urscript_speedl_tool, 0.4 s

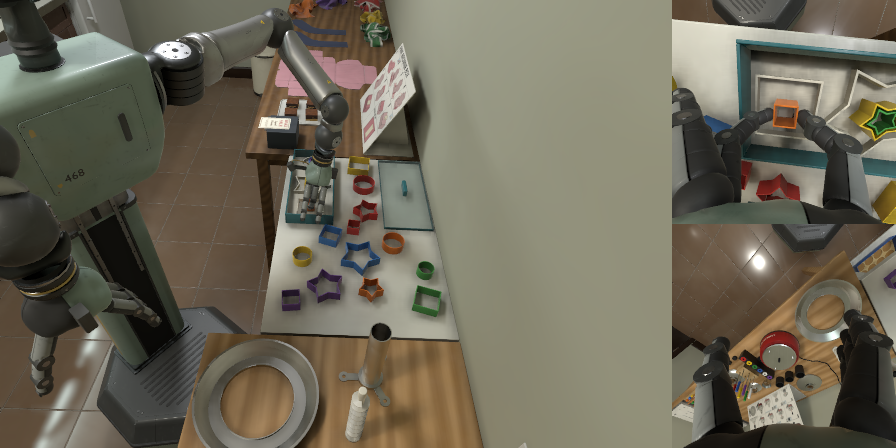R -310 540 288, 0 100 0, 62 0 79, 126, tips 0 -75 145, 23 74 147, 0 74 147, -23 74 147. L -37 846 952, -20 98 -8, -1 8 100, 24, tips 0 23 145, 23 -97 134, 0 -18 147, -23 -93 137. Base. Camera 896, 3 70 71, 100 -5 0

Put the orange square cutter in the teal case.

speedl(in_tool([0.000, 0.000, 0.000, 0.00, 0.00, 0.00]), a=5) # right
rq_move(0) # right
set_thumb([0.000, 0.000, 0.000]) # right
set_index([0.000, 0.000, 0.000]) # right
set_middle([0.000, 0.000, 0.000]) # right
set_ring([0.000, 0.000, 0.000]) # right
speedl(in_tool([-0.001, 0.000, 0.013, 0.00, 0.00, 0.00]), a=5) # left
rq_move(236) # left
set_thumb([0.000, 0.000, 0.000]) # left
set_index([0.000, 0.000, 0.000]) # left
set_middle([0.000, 0.000, 0.000]) # left
set_ring([0.000, 0.000, 0.000]) # left
set_base([0.000, 0.000, 0.000])
